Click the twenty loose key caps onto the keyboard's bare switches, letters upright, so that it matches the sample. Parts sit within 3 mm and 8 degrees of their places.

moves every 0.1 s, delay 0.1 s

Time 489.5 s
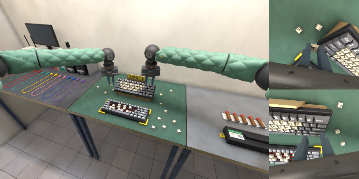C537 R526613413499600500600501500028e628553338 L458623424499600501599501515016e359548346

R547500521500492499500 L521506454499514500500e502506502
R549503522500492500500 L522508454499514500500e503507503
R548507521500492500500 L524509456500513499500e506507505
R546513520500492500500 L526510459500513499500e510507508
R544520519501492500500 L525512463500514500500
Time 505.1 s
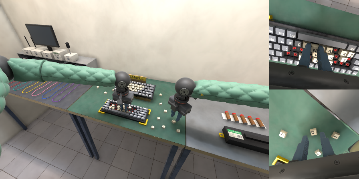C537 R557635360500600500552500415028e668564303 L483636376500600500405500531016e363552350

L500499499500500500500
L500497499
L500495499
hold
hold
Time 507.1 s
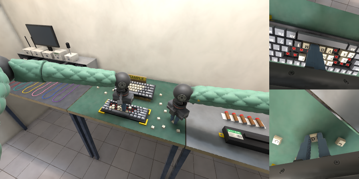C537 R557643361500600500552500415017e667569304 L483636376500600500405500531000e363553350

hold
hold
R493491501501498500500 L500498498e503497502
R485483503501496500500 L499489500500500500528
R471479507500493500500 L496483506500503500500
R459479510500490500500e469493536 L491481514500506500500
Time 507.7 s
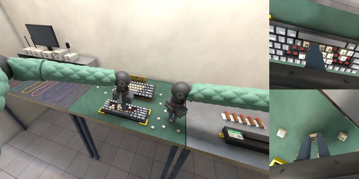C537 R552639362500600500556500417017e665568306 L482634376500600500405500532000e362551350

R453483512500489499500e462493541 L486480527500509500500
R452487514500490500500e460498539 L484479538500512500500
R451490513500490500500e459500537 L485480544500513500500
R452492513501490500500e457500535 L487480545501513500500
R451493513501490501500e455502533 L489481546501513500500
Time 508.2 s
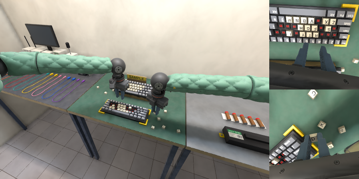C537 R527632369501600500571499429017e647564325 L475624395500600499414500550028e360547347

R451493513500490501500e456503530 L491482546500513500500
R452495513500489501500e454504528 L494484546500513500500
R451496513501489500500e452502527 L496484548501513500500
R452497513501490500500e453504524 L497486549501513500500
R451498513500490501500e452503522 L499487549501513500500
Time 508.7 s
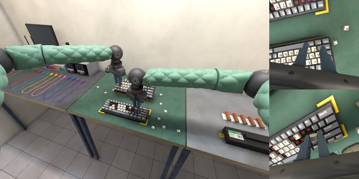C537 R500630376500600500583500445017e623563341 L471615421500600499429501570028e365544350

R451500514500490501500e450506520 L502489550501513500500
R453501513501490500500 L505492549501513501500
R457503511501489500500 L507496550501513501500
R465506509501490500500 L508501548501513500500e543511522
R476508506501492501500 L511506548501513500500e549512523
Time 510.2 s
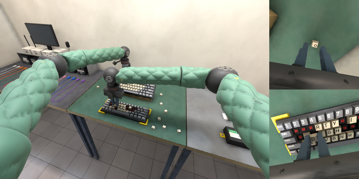C537 R469634384500600500595500468017e590566352 L479634473500600499484501599028e406558369

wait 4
L501497498
hold
hold
hold
R501500499
R501502498
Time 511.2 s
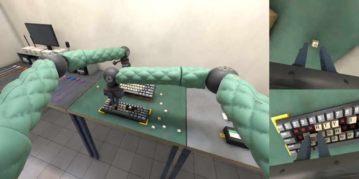C537 R469634384500600500595500468017e590566352 L479634472500600500484500599028e406558369

R501502498
R501501499500500500510
R501500499500500500503
hold
R500496499 L501498499
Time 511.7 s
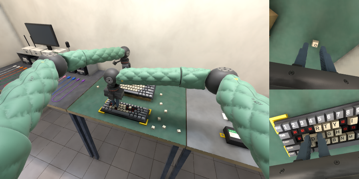C537 R469635384500600500595500468018e590567351 L479634472500600500484500599028e406558369

R500495499
hold
R501497499
hold
hold
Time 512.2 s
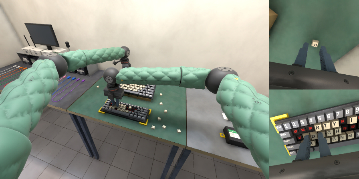C537 R469634384500600500595500468020e590566352 L479634473500600500484500599028e406558369

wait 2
R501499499500500500481 L501502500
L502507501e518510504
L502510501e519510504
L502511500
R500500498 L502512499
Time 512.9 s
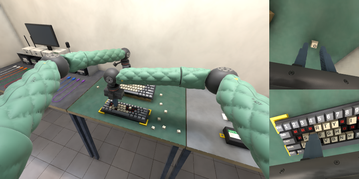C537 R469636384500600500595500468000e590567351 L479639473500600500484500599028e408560369

R500502498 L501511499
R500504499 L500506499
R500506499 L500502499
R501507499
hold
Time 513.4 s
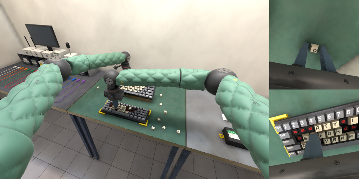C537 R469637384500600500595500468000e590568352 L479644474500600500484500599028e409564370

hold
L501499499500501500472
hold
hold
hold
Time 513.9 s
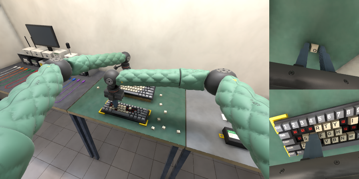C537 R469637385500600500595500468000e590568352 L479645474500600500485500599017e409564370

hold
hold
R501497499 L500488498
R502489499500500500528 L500474497
R508482499500504500500 L499458493501498500500
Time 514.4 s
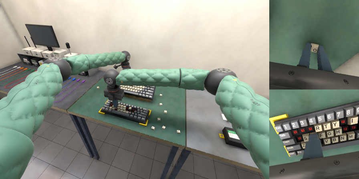C537 R469637385500600500595500468000e590568352 L479642474500600500485500599016e409563370

R517480500501508500500 L498449486500495500500e493480499
R531483502501513500500 L496449477500491500500e486479496
R544486504500517500500 L495454469500487500500e480482494
R550490506500518500500 L494465461499485500500e475487491
R549494506500518500500 L495477454499485500500e473490489
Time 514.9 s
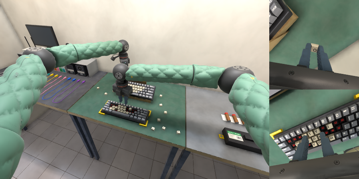C537 R484629387500600500586500448028e602563349 L477618463500600501470499595016e396551366

R549494507500518500500 L497485450499485500500
R549495506499518500500 L499492446499485500500
R549497506500518500500 L502500445499485500500e479501490
R549499506500518500500 L505505447499486500500
R550500506500518500500 L508509446499485500500
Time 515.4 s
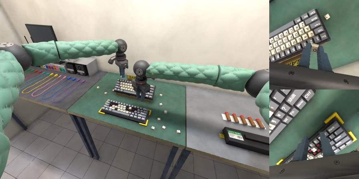C537 R511627391500600500563500423028e624562340 L476613435500600501444499583016e378545358

R550502506500518500500 L510512447499485500500
R548505506500518500500e529504480 L512514449499485500500e494506497
R547508506500518500500e525504482 L514516450499485500500e499505500
R541512505500518500500 L516517451500485500500
R534515503500517500500 L518519452500485500500
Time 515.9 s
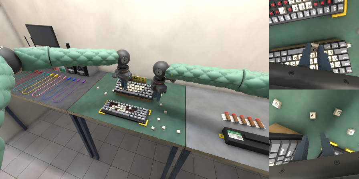C537 R537630395500600500533500406028e642563328 L482621408500600501423499564016e370546353

R521513502500513500500 L521519454499486500500
R509510501500509500500 L522520457499486500500e514510509
R502505500 L520520462500485500500
R501501499 L519518467500486500500
R500498499500500499500 L514514478500489499500
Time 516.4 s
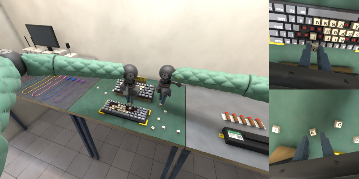C537 R544636396499600500515500401028e647567324 L493632385499600500409499540016e372550356

L508510488500493499500
L503504495500497500500
R500499499 L501500498500499500500
hold
hold
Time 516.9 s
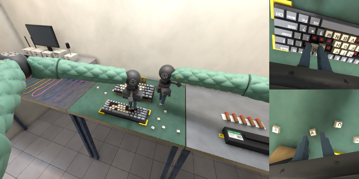C537 R544636396500600500515500401028e647567324 L496636381500600500405500532016e375553357

L500500500
L500502500
hold
L500501499500500500510
L501500499500500500503
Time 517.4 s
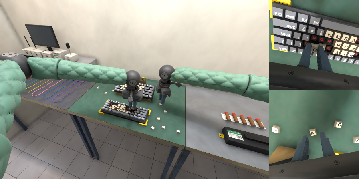C537 R544636396500600500515500401028e647567324 L496636381500600500405500532016e375554357

hold
L500497499
L500495498
hold
L500498499
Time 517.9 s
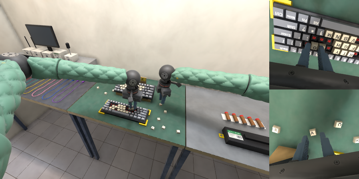C537 R544636396500600500515500401028e647567324 L496636381500600500405500532019e375554357

hold
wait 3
R500503499 L500498499500500500481
R499507500
R499511501500501500500
R500513501
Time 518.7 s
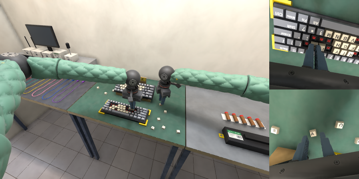C537 R544638397500600500515500401028e647568324 L496636381500600500405500532000e375554357

R500512500 L500501499
R500510499 L500502498
R500507499 L500505498
R500503499 L501506499
L501506499
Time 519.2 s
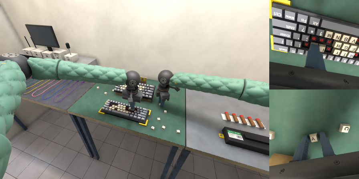C537 R544644397500600500515500401028e646571325 L496637381500600500405500532000e375554357

R500500500500500500472
hold
hold
R500498499
hold
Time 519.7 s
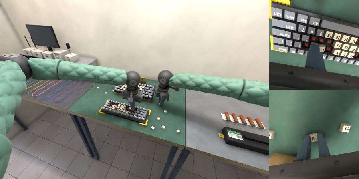C537 R544645398500600500515500401017e646571325 L496637382500600500405500532000e375555358

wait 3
L501497499
Re497503502 L499489500500501500528e502494501
L494483505500503500500
R500497498 L486483511500505500500
R496490495501496500500 L474487521500508500500
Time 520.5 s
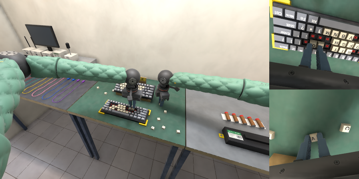C537 R544645397500600500515500401017e646571325 L495634382500600500406500534023e374552357

R490481492500492500500 L465491530500512500500
R477477486500489500500 L460494534500513500500e479500487
R465478481500486500500 L460496534500513500500e483500489
R459482479500484500500 L461497534501513500500e486501490
R456486481500484500500e473497520 L462499534501512500500e488503491
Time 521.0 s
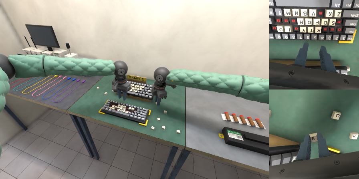C537 R535637392500600500530500405017e643568328 L477630398500600499415500553028e362551349

R454490483500484500500e468497522 L461500535500512500500e491506493
R452489486500484501500e465496522 L461498534500513500500e493504494
R451494487499483501500 L461501534501513501500e496505497
R452494491500484500500 L462501534501513501500e496505497
R451495494500484500500 L462501534501513500500e498507499
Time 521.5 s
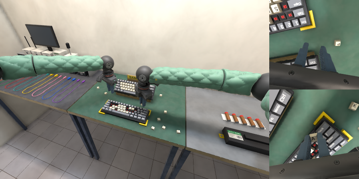C537 R509631383500600500558500419017e627564339 L455630417500600499430500572028e355551343

R450496497500484501500 L462501534501513500500e501505501
R450498500501484501500 L461504533500512501500
R450500502501483500500 L462504534500513501500
R452499506500484500500 L467503530501513500500
R452503508500484500500 L471505525501512500500
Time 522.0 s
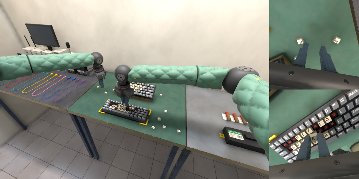C537 R482629382500600500580500440017e603564349 L434632436500600499450501586028e353553341

R459506509501484501500 L481505516501509500500e509505508
R466508509501484501500 L490503509501506501500
R480509507501488500500 L497501503501503501500
R490508503500492500500
R498504501 L501498498500500500500
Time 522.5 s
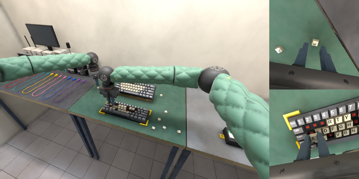C537 R462634387501600500594499466017e583567353 L425636445500600500463500593028e354554341

hold
R500498499
hold
hold
hold
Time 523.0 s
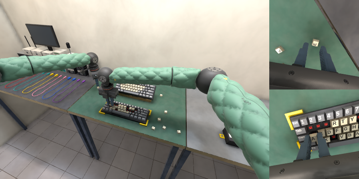C537 R461636388500600500595500468017e582567353 L424636445500600500463500593028e354554341

R502498499
L502497500
hold
L501498499
hold
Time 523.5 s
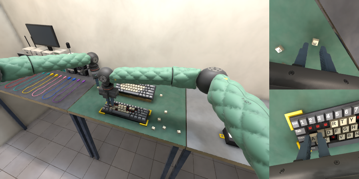C537 R461636388500600500595500468017e582567353 L425636445500600500463500593028e354554342

hold
R500500498
R500502498500499500500
R500502498
R501501499501500501510
R501500499501500501503
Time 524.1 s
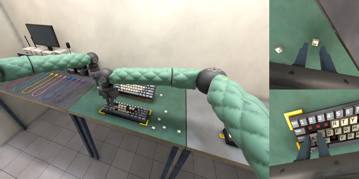C537 R461637387500600500595500469017e582568353 L425636445500600500463500593028e354554342

R501498499500500500500
R500496499
R501495499
R501496499
hold
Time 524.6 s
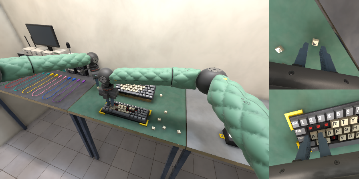C537 R461636387500600500595500469020e582568353 L425636445500600500463500593028e354555341

hold
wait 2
R501498499500500500481 L500502500
L500506500
L500510500
R500499499 L500512500
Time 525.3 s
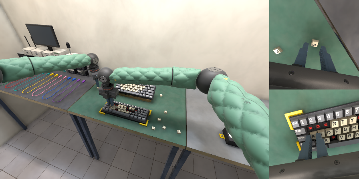C537 R461636388500600500595500469001e582568353 L424638445500600500463500593028e355555342

R500500499 L500512500
R501502499 L501510500
R501505499 L501506499
R501506499 L501502498500501500500
R501505499
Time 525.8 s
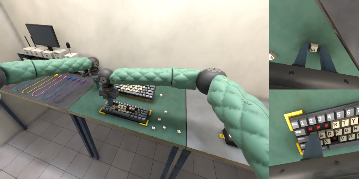C537 R461637388500600500595500469000e582568353 L424644446500600500463500593028e355558343

hold
hold
L501499500500500500472
hold
hold
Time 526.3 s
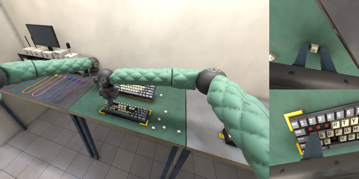C537 R461637388500600500595500469000e582569354 L424645446500600500464500593026e355559343

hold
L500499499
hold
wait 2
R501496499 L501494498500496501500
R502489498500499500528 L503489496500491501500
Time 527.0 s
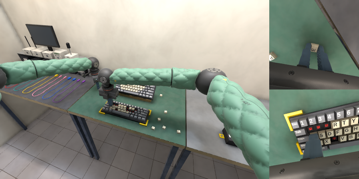C537 R461637388500600500595500469000e582569354 L424645446500600500463500593016e355559343

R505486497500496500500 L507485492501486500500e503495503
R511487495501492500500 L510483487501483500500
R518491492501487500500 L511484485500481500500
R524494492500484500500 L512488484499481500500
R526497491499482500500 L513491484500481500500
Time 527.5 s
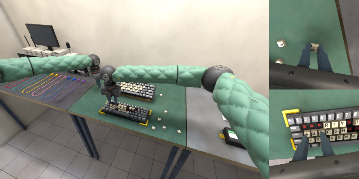C537 R467632386500600501599500484028e587565353 L428638440500600500438500578016e354555341

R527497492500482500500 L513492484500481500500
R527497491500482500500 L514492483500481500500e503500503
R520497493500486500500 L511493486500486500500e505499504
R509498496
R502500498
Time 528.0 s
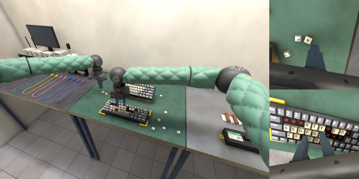C537 R478632382500600501599500513028e600564350 L434635433499600500417499556000e352554340

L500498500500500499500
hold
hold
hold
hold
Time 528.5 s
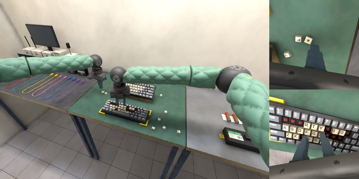C537 R479632382500600500599500513028e600564350 L434635433500600500417500556000e352554339

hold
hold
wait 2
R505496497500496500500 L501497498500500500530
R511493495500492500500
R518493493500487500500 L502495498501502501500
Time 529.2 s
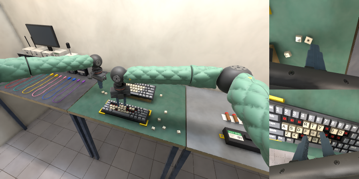C537 R480631382500600500599500517028e601564349 L434635433500600500417500556000e352554339

R523495492500484500500 L502495497502505502500
R527496491500482500500 L503495497502510503500
R527497491500482500500 L503496497503514504500
R526499491500482500500 L502497498504516505500
R526500491500482500500 L502497497504517505500
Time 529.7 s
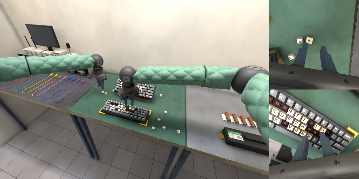C537 R493630378500600500589500546028e613562345 L435634432496600505428494569030e351553340

R526500491500483500500 L502497497503517505500
R527500491500483500500 L502497497502517506500e507498506
R526500491500482500500 L503498497502516506500
R526500491499482500500 L504497497503516506500
R527501491499483499500 L503498497503517507500
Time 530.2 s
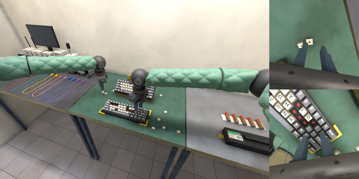C537 R507630374500600501568500573028e626561339 L436633431488599512454483587030e352551340

R527501491500483500500 L502497498502517507500e507497506
R526501491500482500500 L502498497501516507500
R526502491500482500500 L503498497501516508500
R526503491500482500500 L503499497501516508500
R526502491500482500500 L503499497501516508500
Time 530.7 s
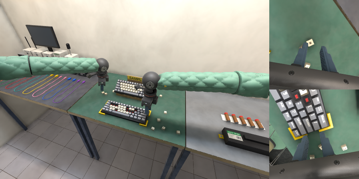C537 R521633370500600500540500592028e638562332 L437634431480596520487477596030e353550341

R525503491500483500500 L502499497501515508500e509497507
R525504491500483500500e517501486 L502498497500515508500
R524505492500482500500e515500487 L502499497500516509500
R519504494500483500500 L502499497500516509500
R513505495500487500500 L502501498499515510500
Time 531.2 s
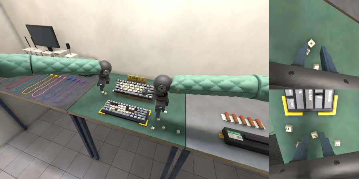C537 R534635366500600500507500600028e650560323 L438633430472592528520477595030e354546342

R507503497500492500500 L502500498499515510500
R503502499500496500500 L502502498499515510500
R501500499 L501501498499515510500
L501501499499515510500e511495508
L500501499498515510500
